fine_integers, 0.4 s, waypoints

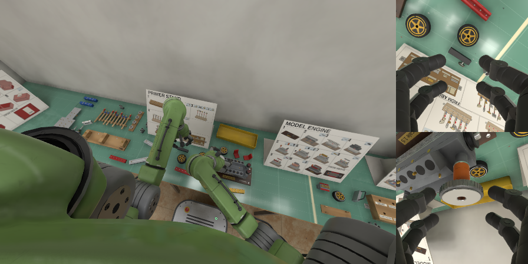R 384 -25 159, 54 -32 -78, 51 86 0, 60, tips 19 -38 146, 18 39 147, -18 38 147, -18 -39 147. L 401 189 191, -1 0 -100, -50 87 1, 38, tips 19 27 146, 18 -27 146, -18 -26 146, -18 27 147. Base. Camera 98 18 845, 50 13 -85, 26 -97 0
38438,-2545,15880,6622,23926,-2303,6043,1876,-3790,14607,1842,3853,14695,-1842,3822,14686,-1842,-3858,14678,40145,18915,19142,8113,-30239,-69,3756,1858,2684,14632,1842,-2672,14642,-1842,-2647,14634,-1842,2683,14654,0,0,0

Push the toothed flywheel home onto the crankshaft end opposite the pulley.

38432,-2587,16079,5869,21272,-2967,6075,1876,-3772,14609,1842,3844,14702,-1842,3812,14693,-1842,-3849,14685,40149,18896,19147,8113,-30238,-76,3798,1858,2717,14630,1842,-2732,14653,-1842,-2716,14712,-1842,2643,14598,-15,19,1
